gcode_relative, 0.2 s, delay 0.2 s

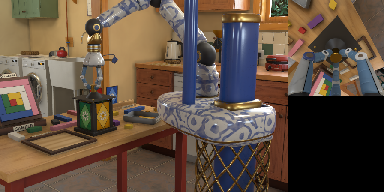R 280 413 199, 0 2 -100, -64 77 2, 21, tips 0 -19 145, 15 9 145, -16 9 145. Base. Camera -1143 913 441, 87 -46 -19, -46 -89 0

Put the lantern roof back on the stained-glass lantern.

G91 G1 X-0.1 Y-0.2 Z-1.2 A0.0 B0.0 C0.0 S6.1
